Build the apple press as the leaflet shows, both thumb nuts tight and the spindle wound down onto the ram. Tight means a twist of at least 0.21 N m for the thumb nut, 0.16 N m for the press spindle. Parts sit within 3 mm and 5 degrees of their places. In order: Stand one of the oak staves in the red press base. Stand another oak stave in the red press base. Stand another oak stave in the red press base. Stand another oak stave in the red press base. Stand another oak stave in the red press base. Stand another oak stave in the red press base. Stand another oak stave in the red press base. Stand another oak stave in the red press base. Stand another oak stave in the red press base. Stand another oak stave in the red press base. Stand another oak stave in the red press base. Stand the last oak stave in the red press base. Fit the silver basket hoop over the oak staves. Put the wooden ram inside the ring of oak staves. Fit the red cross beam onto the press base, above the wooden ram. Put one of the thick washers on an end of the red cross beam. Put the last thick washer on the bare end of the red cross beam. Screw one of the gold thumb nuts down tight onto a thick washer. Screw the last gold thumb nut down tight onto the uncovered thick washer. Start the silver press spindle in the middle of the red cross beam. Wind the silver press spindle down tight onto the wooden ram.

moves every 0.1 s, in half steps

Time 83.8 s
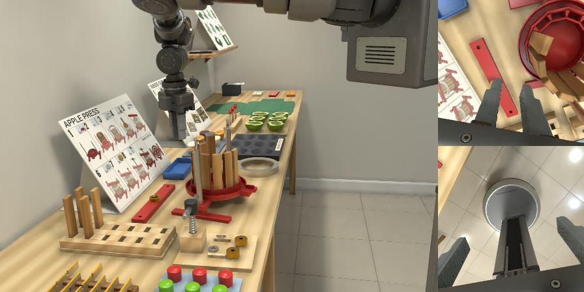C517 R597519553500600500582500557110e633430602 L466580536501600500568500426024e469481484

L429516417500472500500
L429516417499472502500
L431516418499474502500
L429516417500474500500e496528433
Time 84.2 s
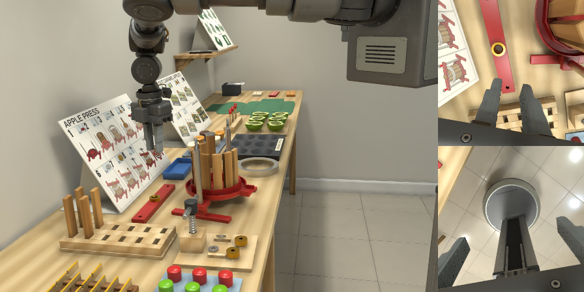C517 R597518553500600500582500557110e633430602 L451583519500600500581500441024e467484470

L429516417500472500500e498528438
L429516417500472500500e499516447
L430514420499472502500
L429516417499472502500
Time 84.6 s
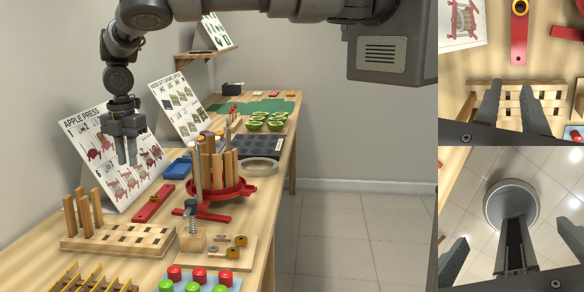C517 R597518553500600500582500557110e633430602 L438586504500600500590500456024e467488459

L429516417500472500500
L430514420500474500500
L440514431499478502500
L455510448499482502500
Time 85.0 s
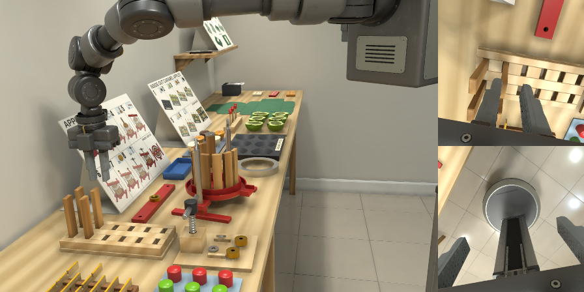C517 R597518553500600500582500557110e633430602 L422590487500600500597500475024e467491455

L475504472
L491500492499496502500
hold
L502500501
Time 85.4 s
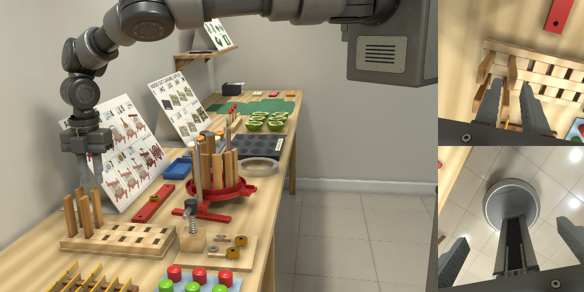C517 R597518553500600500582500557110e633430602 L420590485500600500598500478024e467492455

hold
hold
L500518500
L502534501
